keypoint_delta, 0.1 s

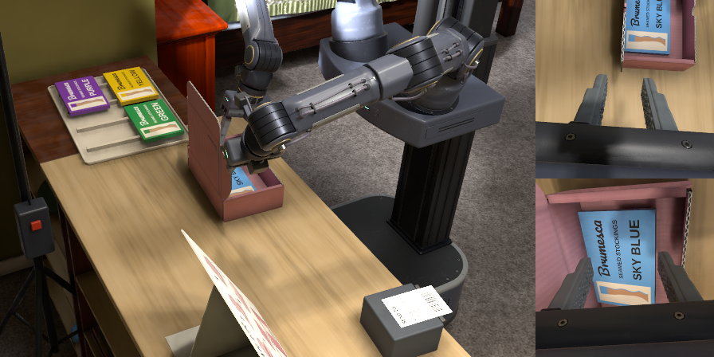R -35 1056 1531, -27 95 -13, 86 30 40, 64. L -16 931 1262, -24 80 55, 91 0 40, 34. Base. Camera 1870, 3 61 79, 100 -4 0

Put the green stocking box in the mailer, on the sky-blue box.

R479500554486486494474498488 L500500500500500500500500500
